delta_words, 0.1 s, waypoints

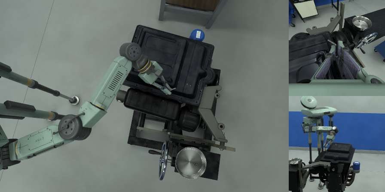R 101 852 176, 64 60 -48, -60 0 -80, 4. Camera 1885, 0 99 17, 100 0 0

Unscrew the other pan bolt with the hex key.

R down 2 ccw 1 close 4
